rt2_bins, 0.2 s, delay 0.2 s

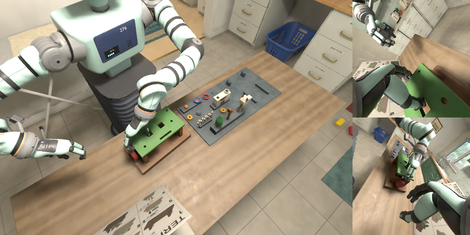R 407 -378 187, 0 1 -100, 61 79 1, 32, tips 13 17 105, 20 62 105, 5 62 106. L 471 -192 124, 18 1 -98, 4 100 2, 55, tips 13 -6 105, 20 -73 105, 5 -74 105. Base. Camera 767 -285 699, -40 37 -84, 69 73 -1

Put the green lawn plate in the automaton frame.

0 128 128 128 128 128 128 153 128 128 128 128 128 128 128 128 128 128 128 123 128 128 128 128 128 128 128 128 128 128 128 128 128 128 128 128
